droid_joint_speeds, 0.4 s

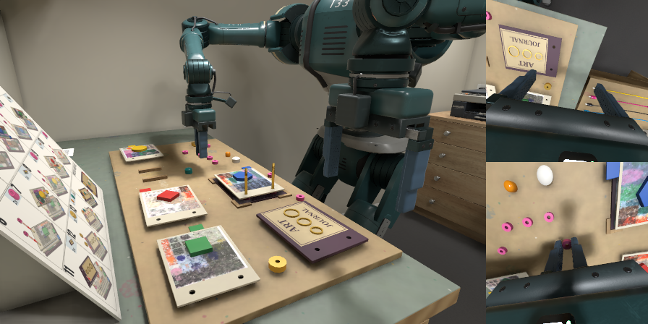R joints 93 29 -113 104 -93 69 -104, 420 -96 860, 1 0 -100, 0 100 0, 17. L joints 91 85 -95 116 -91 87 -149, 366 399 946, 0 0 -100, 0 100 0, 110. Torso joints 395. Base. Camera 664 649 1097, -42 -85 -32, -90 45 -1

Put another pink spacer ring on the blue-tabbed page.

[-0.01, -0.58, 0.18, -0.30, 0.13, 0.14, 0.26, 0.90, -0.02, 0.00, -0.02, 0.00, -0.02, -0.04, 0.00, 0.00, 0.014, 0.000, 0.000, 0.000]
